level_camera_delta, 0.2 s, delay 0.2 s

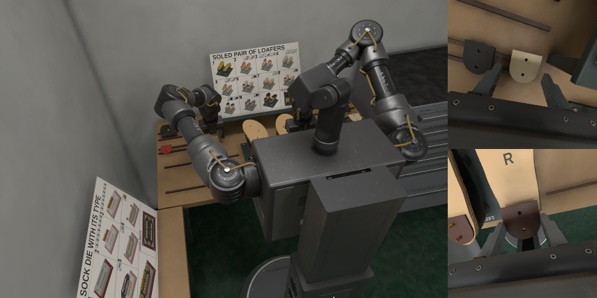R 233 867 912, -2 99 12, 99 0 16, 59. L -131 1007 1129, -5 97 23, 97 0 23, 69. Base. Camera 1057, -5 70 72, 100 7 0

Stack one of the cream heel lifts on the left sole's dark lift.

R501522501500500500490 L503528504 B500500500
